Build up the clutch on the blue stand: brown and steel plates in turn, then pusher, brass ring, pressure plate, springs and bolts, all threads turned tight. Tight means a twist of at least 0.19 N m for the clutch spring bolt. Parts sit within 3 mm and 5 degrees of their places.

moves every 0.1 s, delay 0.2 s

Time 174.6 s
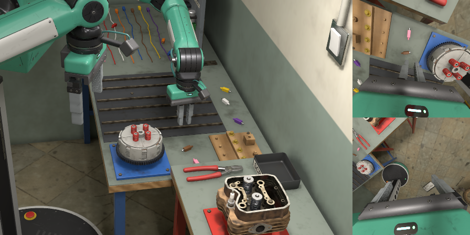C534 R466663493500600500480500402110e385634454 L523760621500600500407500463016e502693710

L551513513499487499500
L551513512500487500500
L549513511500487500500
L544512510500488499500
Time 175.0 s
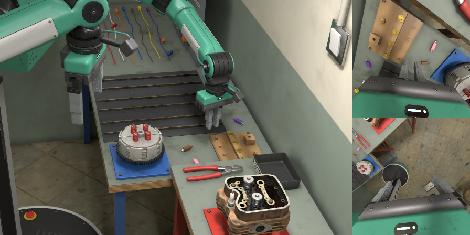C534 R466663493500600500480500402110e385635454 L545766627500600500416500445016e503693708

L535512509500491499500
L520514506500495499500
L507515502
L500511501
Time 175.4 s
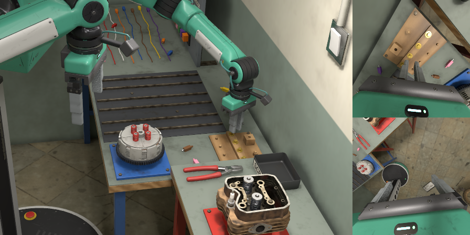C534 R466663493500600500480500402110e385635454 L563772631499600500426500433016e505694701

L499505500
hold
hold
hold
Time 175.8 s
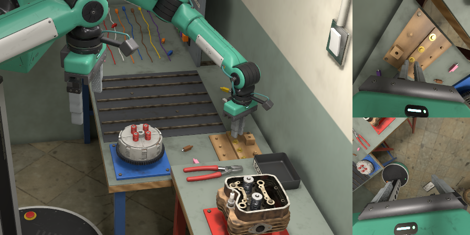C534 R466663493500600500480500402110e385635454 L564776631500600500426500433016e505696699

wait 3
L498505501500499500500
L498512500
L498515500
L499513501
L499508501
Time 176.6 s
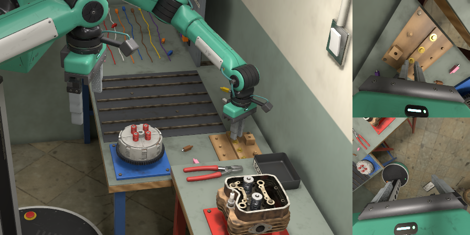C534 R466663493500600500480500402110e385635454 L563778631500600500427500432016e504697698

L499504501
L499501501
hold
L499501501500500500484
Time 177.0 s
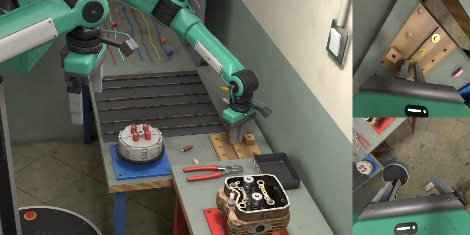C534 R466663493500600500480500402110e385635454 L563782631500600500427500432016e504698697

hold
hold
hold
hold
hold
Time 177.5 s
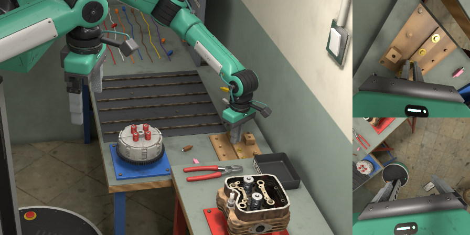C534 R466663493500600500480500402110e385635454 L563782631500600500427501432009e504698697

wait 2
L499492501
L497484501499499500500
L491478498499495500500
L482479496500490500500
L475481493500486500500
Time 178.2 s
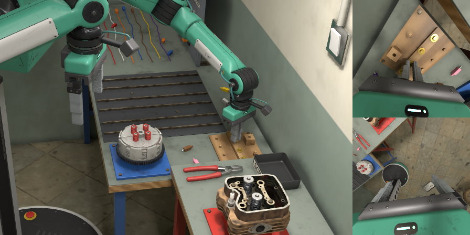C534 R466663493500600500480500402110e385635454 L563779631500600500427500432009e504697698

L471485491500483501500
L470487491500481501500
L469487491500481501500
L469487491500481500500
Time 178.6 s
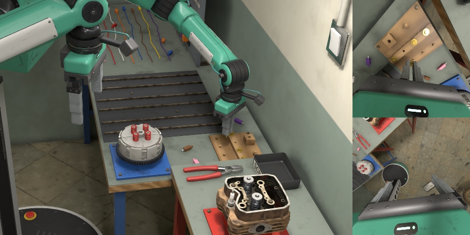C534 R466663493500600500480500402110e385635454 L554771627501600500442500419009e503697703

L469487491500481500500
L469487491500481501500
L468487491500481501500
L469486491500481500500
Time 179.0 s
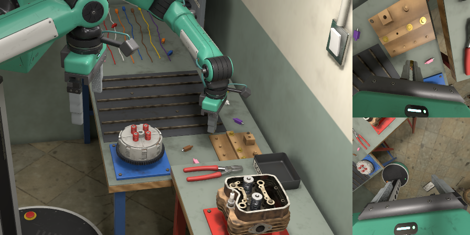C534 R466663493500600500480500402110e385635454 L541766623501600500467500406009e501698706

L469487491500481500500
L469487491500481501500
L469487490500481501500
L469487490500482500500
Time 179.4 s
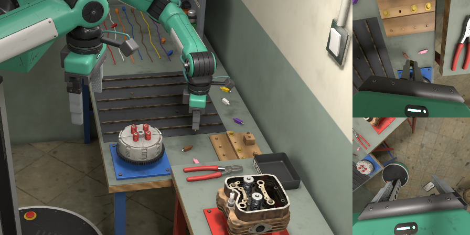C534 R466663493500600500480500402110e385635454 L528761618501600500495500400009e499701706

L468487491500482500500
L469488491500481501500
L469489491500481501500
L468490491500481500500
